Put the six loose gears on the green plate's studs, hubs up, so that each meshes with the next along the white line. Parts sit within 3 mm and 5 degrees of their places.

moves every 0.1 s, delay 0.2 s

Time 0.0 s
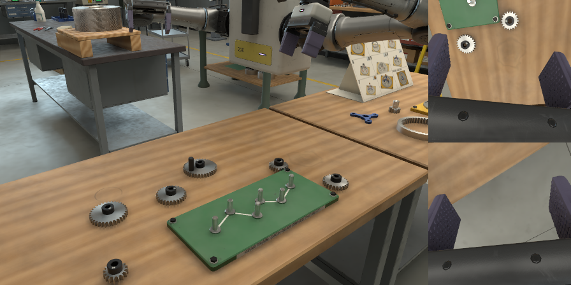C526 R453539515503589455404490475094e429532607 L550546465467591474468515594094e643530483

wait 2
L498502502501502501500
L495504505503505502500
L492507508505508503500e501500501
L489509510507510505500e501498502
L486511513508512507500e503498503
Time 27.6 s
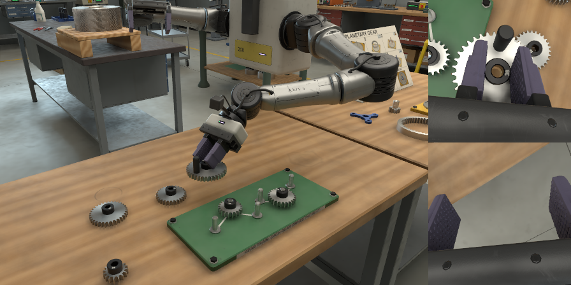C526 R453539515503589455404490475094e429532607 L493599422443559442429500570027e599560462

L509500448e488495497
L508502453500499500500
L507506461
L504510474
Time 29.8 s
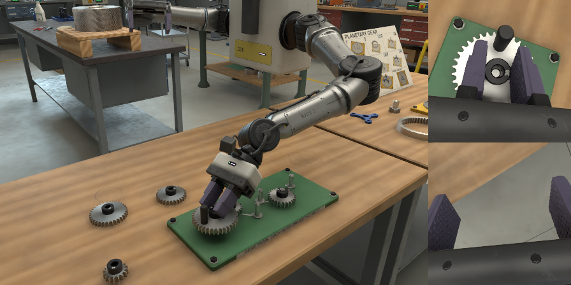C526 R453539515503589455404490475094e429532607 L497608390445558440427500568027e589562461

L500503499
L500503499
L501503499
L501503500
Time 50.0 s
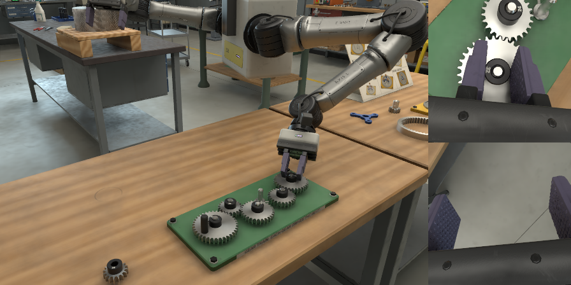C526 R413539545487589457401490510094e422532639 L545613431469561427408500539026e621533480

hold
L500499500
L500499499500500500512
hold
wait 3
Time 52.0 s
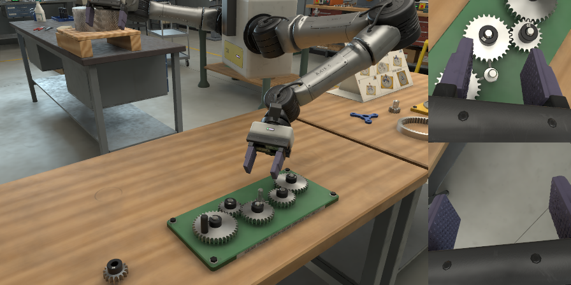C526 R413539545487589457401490510094e422532639 L519601412464560429411500546057e602531462

L453499466499505500500e466518476
L454499466499505500500e464519478
L454500466499506500500e463521480
L454500466499506500500
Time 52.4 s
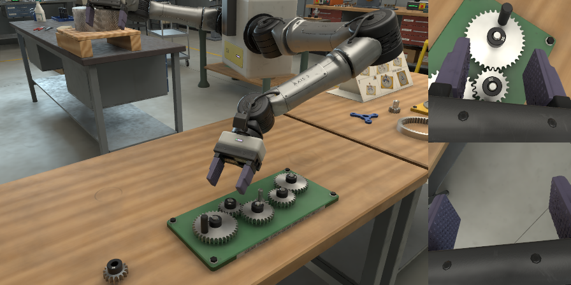C526 R413539545487589457401490510094e422532639 L502601400459560431414500551056e591536454

L453499466499505501500
L454500466499505501500
L454500466499504500500
L454499465499504500500
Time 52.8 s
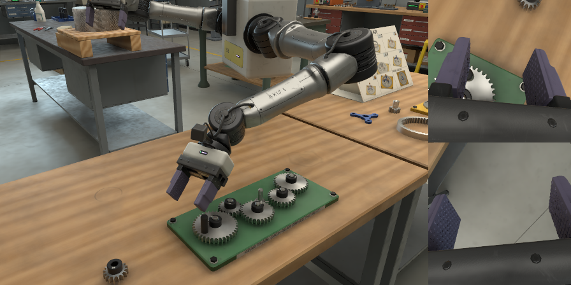C526 R413539545487589457401490510094e422532639 L480601385453559435419500559056e570548445

L454500466499504500500
L459505469499504500500
L466510474499503500500
L479514483
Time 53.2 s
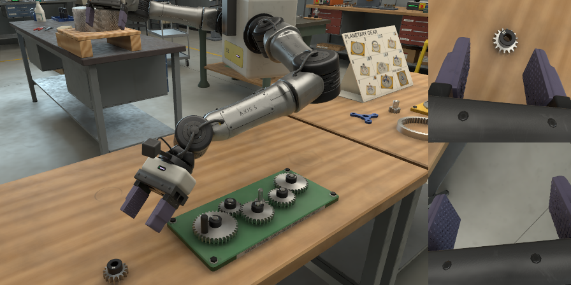C526 R413539545487589457401490510094e422532639 L460601371449559437423500563056e549558443

L490515491499501500500
L498510496
L500504498
hold
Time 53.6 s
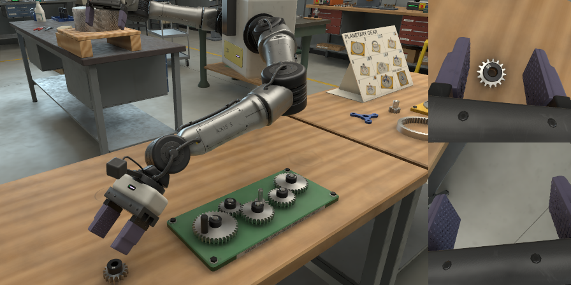C526 R413539545487589457401490510094e422532639 L452606366447558438424500565056e540562444

hold
hold
hold
L501500500
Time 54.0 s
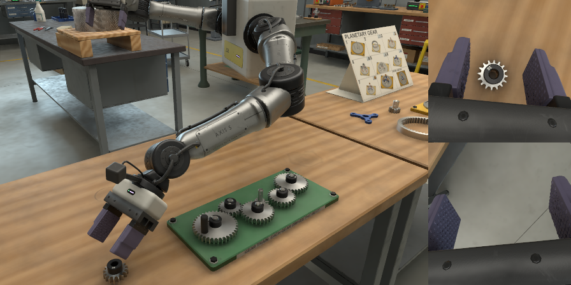C526 R413539545487589457401490510094e422532640 L452607365447558438424500566056e539562444

L501500500
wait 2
L500507500500500500486
L499515499
L499521499
L499521500
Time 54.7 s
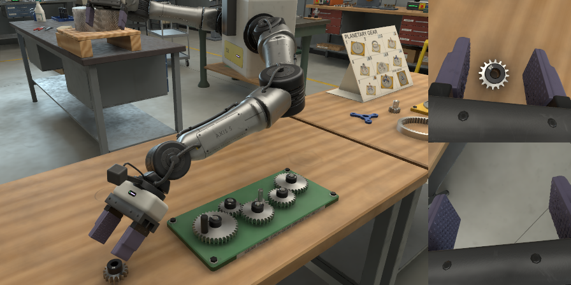C526 R413539545487589456401490510094e422532640 L452609365447558438424500565056e539562444

L500518500
L500512500
L500507500
hold
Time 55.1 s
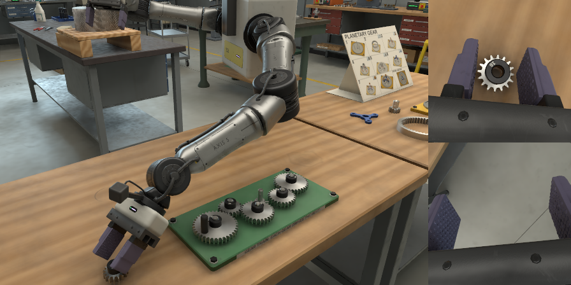C526 R413539545487589457401490510094e422532640 L452617365447558438424500565042e536567445

hold
L500499500500500500472
hold
hold
L500500500
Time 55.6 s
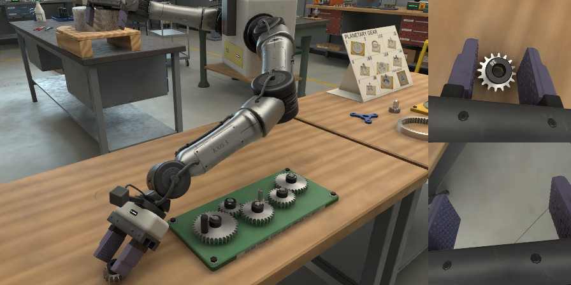C526 R413539545487589457401490510094e422532640 L452618365447558438424500565042e535567445

hold
hold
hold
hold
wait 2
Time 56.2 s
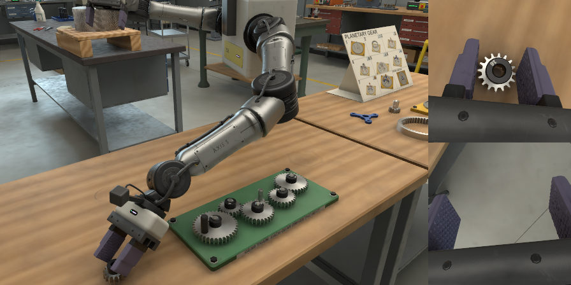C526 R413539545487589457401490510094e422532640 L452617365447558438424500565032e535567445

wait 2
L500499500
L500490500
L501479500500499500500
L503464501500496500500
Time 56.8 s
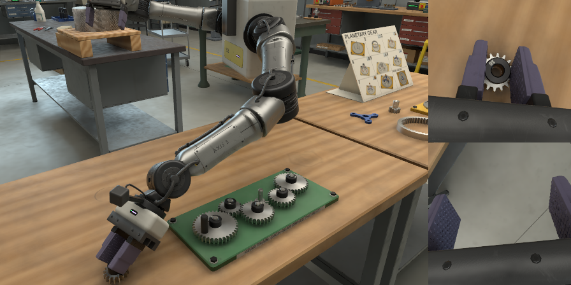C526 R413539545487589457401490510094e422532640 L452617365447558438424500565026e535567445

L509456504500493500500
L520458513500490501500
L532468521500487501500
L541482528500486500500
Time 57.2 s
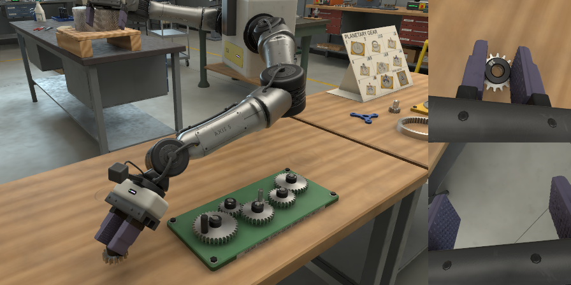C526 R413539545487589456401490510094e422532640 L454605366450558436421500561026e541561444

L544493531501485500500
L545500532501484500500
L546501532500483500500
L547501532500483500500
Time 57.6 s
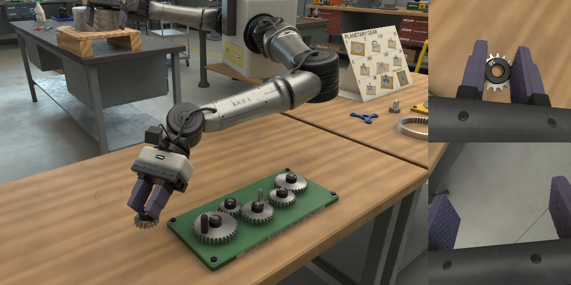C526 R413539545487589456401490510094e422532640 L469596376463558427411500545026e559553443

L547501532501482499500
L547501532501482499500e527486508
L547501532500483500500e525490509
L547501533500483500500e524489510
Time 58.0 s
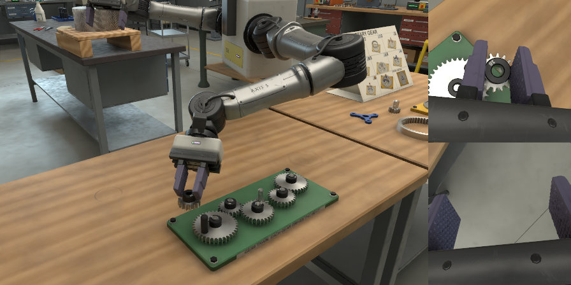C526 R413539545487589456401490510094e422532640 L491596391484558420402500519026e575544447

L547502533501484500500
L547503533501485499500
L546504531500486499500
L540509528500488499500
